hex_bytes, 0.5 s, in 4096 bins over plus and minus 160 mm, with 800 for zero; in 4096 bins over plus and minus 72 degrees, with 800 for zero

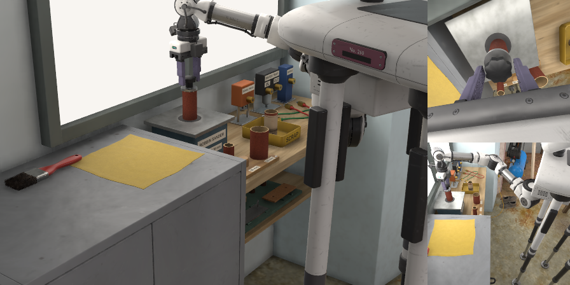R -73 566 1923, 1 100 1, 70 -1 72, 50. Base. Camera 815, 0 37 93, 100 0 0

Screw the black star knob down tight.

8027FA8088008036968C4800800800
